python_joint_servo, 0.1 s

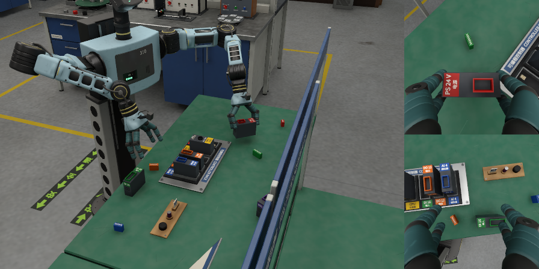R joints -23 125 21 131 94 -47 134, 450 -236 158, 39 11 -92, 26 -96 0, 102, tips 19 -60 131, 19 59 131, -19 59 131, -19 -59 131. L joints 93 63 -103 110 -102 53 -69, 540 219 88, 42 -23 -88, -49 -87 0, 83, tips 18 49 131, 19 -50 132, -19 -50 132, -19 49 132. Torso joints 648. Base. Camera 1375 -932 939, -58 61 -54, 73 68 -1
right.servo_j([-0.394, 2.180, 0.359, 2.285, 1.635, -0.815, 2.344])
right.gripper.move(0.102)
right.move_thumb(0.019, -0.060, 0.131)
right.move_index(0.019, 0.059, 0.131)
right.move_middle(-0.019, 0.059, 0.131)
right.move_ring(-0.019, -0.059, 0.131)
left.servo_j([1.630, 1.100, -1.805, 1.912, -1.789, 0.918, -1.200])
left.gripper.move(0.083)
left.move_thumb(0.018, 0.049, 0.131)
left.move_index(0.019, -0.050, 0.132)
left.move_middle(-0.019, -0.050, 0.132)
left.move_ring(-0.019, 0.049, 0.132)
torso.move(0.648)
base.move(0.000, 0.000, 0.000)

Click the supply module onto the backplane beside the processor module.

right.servo_j([-0.396, 2.180, 0.358, 2.285, 1.631, -0.813, 2.346])
right.gripper.move(0.103)
right.move_thumb(0.019, -0.059, 0.132)
left.servo_j([1.628, 1.064, -1.784, 1.988, -1.717, 0.920, -1.361])
left.gripper.move(0.069)
left.move_thumb(0.018, 0.016, 0.128)
left.move_index(0.019, -0.002, 0.123)
left.move_middle(-0.019, -0.001, 0.123)
left.move_ring(-0.019, 0.002, 0.124)
